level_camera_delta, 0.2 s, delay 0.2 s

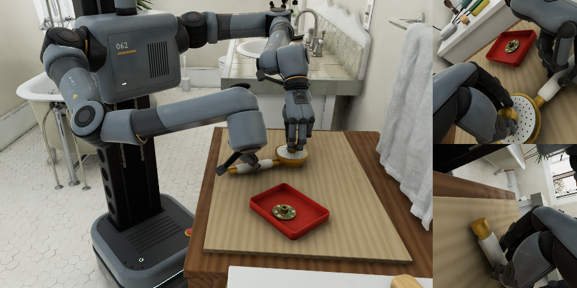R 89 457 751, 45 84 31, -41 -12 91, 15, tips 16 26 123, 25 59 125, 6 55 124, -14 43 56. L 191 418 783, 0 100 0, -8 0 100, 16, tips 17 -30 123, 25 -62 124, 6 -64 124, -13 -40 59. Camera 490, 0 47 88, 100 1 0

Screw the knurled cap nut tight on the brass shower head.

R500501500500500500485t503529490i499484493m500487493r500500500 L501500500500582500485t501484495i499508498m500508497r500499498
